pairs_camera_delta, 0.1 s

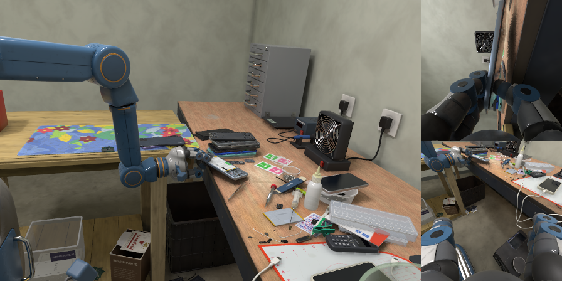R -111 223 380, 38 13 92, 90 18 -40, 115, tips 0 -72 116, 15 70 117, -15 70 117. L -24 63 924, 93 -13 33, 1 94 33, 0, tips 0 12 114, 15 -10 120, -15 -9 119. Camera 417, 7 -93 -35

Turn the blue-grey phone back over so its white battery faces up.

R: position x=+0 y=+0 z=+0 | L: position x=-2 y=+10 z=+2 rotation rx=-1.5 ry=+2.6 rz=-1.4 thumb thumb_x=+0 thumb_y=-17 thumb_z=-12 index index_x=-1 index_y=+24 index_z=-17 middle middle_x=+1 middle_y=+17 middle_z=-12
